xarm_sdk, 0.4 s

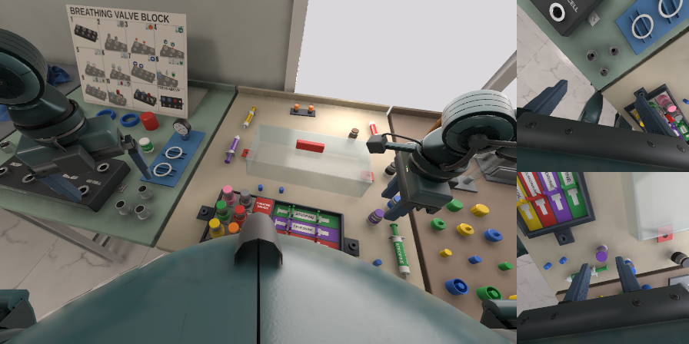R 314 -268 937, 1 0 -100, 96 -26 1, 42. L 325 269 998, -1 0 -100, 41 -91 -1, 110. Base. Head 0 52. Camera 104 0 1312, 62 0 -79, 0 -100 0
right.set_servo_cartesian([314.1, -267.7, 937.2, 179.6, -0.4, 74.8])
right.set_gripper_position(321)
left.set_servo_cartesian([325.0, 268.9, 997.8, -179.5, 0.4, 24.2])
left.set_gripper_position(850)
base.move(0.0, 0.0, 0.0)
head.move(0.0, 52.0)

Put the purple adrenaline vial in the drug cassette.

right.set_servo_cartesian([315.1, -263.9, 921.8, 179.6, -0.4, 74.8])
right.set_gripper_position(267)
left.set_servo_cartesian([324.9, 269.0, 997.8, -179.5, 0.4, 24.2])
head.move(0.0, 51.8)
